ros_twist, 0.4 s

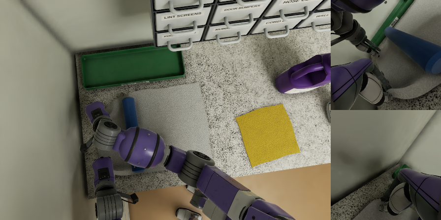R 601 -307 34, 7 7 -100, 75 -66 1, 3, tips 14 33 125, 20 48 125, 5 54 125, -13 47 122. L 506 -145 33, 26 14 -96, -50 87 -1, 2, tips 15 -33 125, 21 -51 125, 3 -49 126, -12 -47 122. Base. Camera 329 -286 951, 5 -15 -99, -94 -34 1

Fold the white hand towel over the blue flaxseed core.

right_twist: {linear: {x: -0.046, y: -0.026, z: 0.079}, angular: {x: 0.11, y: -0.13, z: 0.00}}
right_gripper: {position: 0.000}
right_thumb: {thumb_x: -0.001, thumb_y: -0.003, thumb_z: 0.002}
right_index: {index_x: 0.000, index_y: 0.000, index_z: 0.000}
right_middle: {middle_x: 0.000, middle_y: 0.000, middle_z: 0.000}
right_ring: {ring_x: 0.000, ring_y: 0.000, ring_z: 0.000}
left_twist: {linear: {x: -0.046, y: -0.028, z: 0.076}, angular: {x: 0.10, y: -0.16, z: 0.02}}
left_gripper: {position: 0.000}
left_thumb: {thumb_x: -0.001, thumb_y: 0.003, thumb_z: 0.002}
left_index: {index_x: 0.001, index_y: -0.002, index_z: 0.002}
left_middle: {middle_x: 0.000, middle_y: -0.003, middle_z: 0.002}
left_ring: {ring_x: 0.000, ring_y: 0.000, ring_z: 0.000}
cmd_vel: {linear: {x: 0.000, y: 0.000}, angular: {z: 0.000}}
